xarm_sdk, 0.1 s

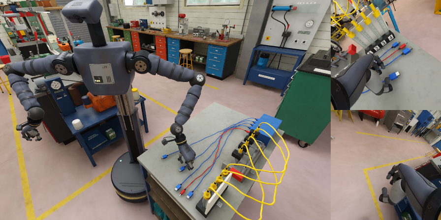R 291 -481 122, 11 3 -99, -4 -100 -4, 17, tips 17 25 106, 17 69 108, 6 43 74, -10 40 66, -21 40 59. L 385 460 33, 8 -7 -99, -74 -67 -1, 16, tips 17 -25 106, 17 -70 108, 6 -43 75, -10 -40 66, -21 -39 59. Base. Camera 901 412 807, -81 -7 -59, -6 100 -4
right.set_servo_cartesian([291.2, -481.0, 121.6, -177.8, -6.2, -2.6])
right.set_gripper_position(148)
right.move_thumb(17.1, 24.7, 106.2)
right.move_index(17.0, 69.2, 108.0)
right.move_middle(6.1, 43.5, 74.2)
right.move_ring(-9.6, 40.0, 65.9)
right.move_little(-21.4, 39.5, 59.2)
left.set_servo_cartesian([384.6, 460.0, 33.4, -179.4, -6.1, -47.8])
left.set_gripper_position(145)
left.move_thumb(17.0, -25.0, 106.4)
left.move_index(16.9, -69.6, 107.6)
left.move_middle(5.9, -43.1, 74.7)
left.move_ring(-9.7, -40.0, 65.8)
left.move_little(-21.0, -39.4, 59.3)
base.move(0.0, 0.0, 0.0)

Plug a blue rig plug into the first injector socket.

right.set_servo_cartesian([291.2, -481.2, 121.4, -177.8, -6.2, -2.6])
right.move_thumb(17.0, 24.5, 106.3)
right.move_index(17.1, 69.6, 107.8)
right.move_middle(6.2, 43.6, 74.2)
right.move_ring(-9.6, 40.0, 65.8)
right.move_little(-21.2, 39.5, 59.0)
left.set_servo_cartesian([384.7, 459.9, 31.3, -179.4, -6.2, -47.7])
left.move_thumb(16.8, -25.4, 106.5)
left.move_index(16.9, -69.6, 107.8)
left.move_middle(5.9, -42.8, 75.0)
left.move_ring(-9.8, -40.0, 65.5)
left.move_little(-21.3, -39.4, 58.7)
